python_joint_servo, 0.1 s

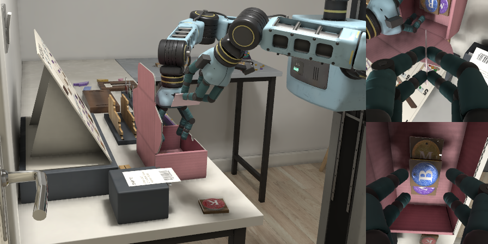R joints 96 11 -100 74 -82 82 57, 515 -7 86, 0 0 -100, -100 -8 -1, 46, tips 19 -31 131, 19 31 131, -19 31 131, -19 -32 131. L joints 112 66 -100 107 -60 58 133, 514 167 242, 29 -61 -73, 0 77 -64, 0, tips 19 5 131, 19 -7 131, -19 -6 130, -19 7 130. Torso joints 630. Base. Camera 852 1167 508, -29 -91 -30, -96 29 3
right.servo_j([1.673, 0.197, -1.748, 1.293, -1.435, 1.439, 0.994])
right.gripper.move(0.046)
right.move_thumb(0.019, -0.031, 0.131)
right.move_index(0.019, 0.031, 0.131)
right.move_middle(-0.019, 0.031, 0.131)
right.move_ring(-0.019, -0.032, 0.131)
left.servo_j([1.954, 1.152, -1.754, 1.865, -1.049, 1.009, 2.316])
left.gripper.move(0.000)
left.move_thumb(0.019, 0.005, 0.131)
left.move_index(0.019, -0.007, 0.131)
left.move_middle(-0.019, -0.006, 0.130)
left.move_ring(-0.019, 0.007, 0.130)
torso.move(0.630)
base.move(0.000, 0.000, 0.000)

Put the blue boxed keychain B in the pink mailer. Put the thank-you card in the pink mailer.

right.servo_j([1.735, 0.346, -1.697, 1.459, -1.405, 1.495, 0.630])
right.gripper.move(0.025)
right.move_thumb(0.019, -0.019, 0.131)
right.move_index(0.019, 0.019, 0.131)
right.move_middle(-0.019, 0.019, 0.131)
right.move_ring(-0.019, -0.020, 0.131)
left.servo_j([1.889, 1.024, -1.822, 1.934, -1.188, 0.811, 2.476])
left.move_thumb(0.019, -0.003, 0.127)
left.move_index(0.019, 0.006, 0.125)
left.move_middle(-0.019, 0.005, 0.125)
left.move_ring(-0.019, -0.003, 0.126)
